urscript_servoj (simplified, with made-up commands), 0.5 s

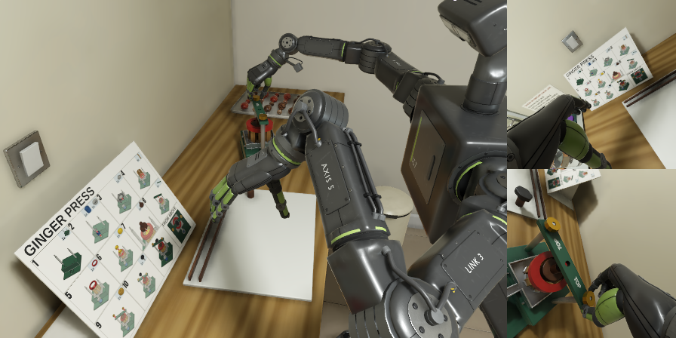R joints 109 77 -109 61 116 -57 -64, 519 -607 203, 19 -25 -95, 83 56 1, 14, tips 15 27 125, 15 68 126, 6 44 74, -10 40 66, -21 39 59. L joints 89 51 -58 121 71 -102 62, 449 195 307, 0 0 -100, -100 0 0, 96, tips 15 12 123, 21 -106 124, 4 -106 125, -13 -107 122, -28 -104 102. Torso joints 440. Base. Camera 385 726 736, 9 -84 -54, -99 -11 -1
right: servoj([1.9007, 1.3396, -1.8940, 1.0564, 2.0319, -0.9871, -1.1119])
right: rq_move(219)
right: set_thumb([0.015, 0.027, 0.125])
right: set_index([0.015, 0.068, 0.126])
right: set_middle([0.006, 0.044, 0.074])
right: set_ring([-0.010, 0.040, 0.066])
right: set_little([-0.021, 0.039, 0.059])
left: servoj([1.5573, 0.8903, -1.0134, 2.1144, 1.2353, -1.7842, 1.0754])
left: rq_move(0)
left: set_thumb([0.015, 0.012, 0.123])
left: set_index([0.021, -0.106, 0.124])
left: set_middle([0.004, -0.106, 0.125])
left: set_ring([-0.013, -0.107, 0.122])
left: set_little([-0.028, -0.104, 0.102])
set_torso([0.440])
set_base([0.000, 0.000, 0.0000])

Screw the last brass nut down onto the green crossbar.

right: servoj([2.0375, 1.3305, -2.0475, 1.2220, 1.5174, -0.9394, 0.1604])
right: rq_move(255)
right: set_thumb([0.017, 0.051, 0.117])
right: set_index([0.019, 0.042, 0.117])
right: set_middle([0.006, 0.044, 0.070])
right: set_ring([-0.010, 0.040, 0.062])
right: set_little([-0.020, 0.040, 0.056])
left: servoj([1.5572, 0.8900, -1.0137, 2.1158, 1.2350, -1.7844, 1.0767])
set_base([0.000, 0.000, 0.0003])
